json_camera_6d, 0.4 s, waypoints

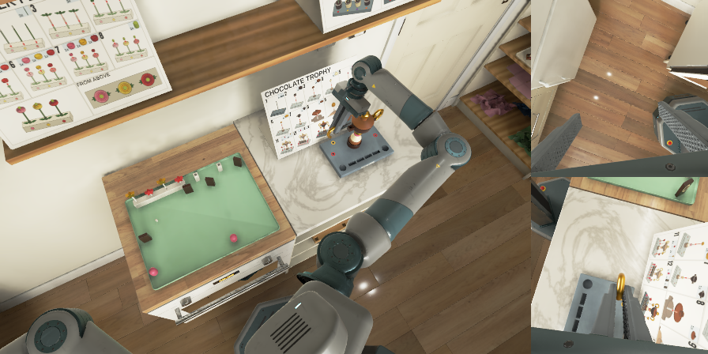R 257 -181 1200, -20 57 80, -54 -74 39, 11. L -646 664 785, 2 46 89, 52 -76 38, 128. Base. Camera 2063, -2 -46 -89
{"right": {"position": [0.257, -0.181, 1.200], "rotation": [-0.815, 0.355, -0.458, -0.544, -0.742, 0.393], "gripper": 0.011}, "left": {"position": [-0.646, 0.664, 0.785], "rotation": [-0.851, -0.460, 0.252, 0.524, -0.761, 0.381], "gripper": 0.128}, "base": [0.000, 0.000, 0.000]}

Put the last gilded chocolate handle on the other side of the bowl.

{"right": {"position": [0.314, -0.210, 1.188], "rotation": [-0.868, 0.274, -0.415, -0.448, -0.793, 0.413], "gripper": 0.008}, "left": {"position": [-0.646, 0.664, 0.785], "rotation": [-0.851, -0.461, 0.251, 0.524, -0.762, 0.381], "gripper": 0.128}, "base": [0.000, 0.000, 0.000]}
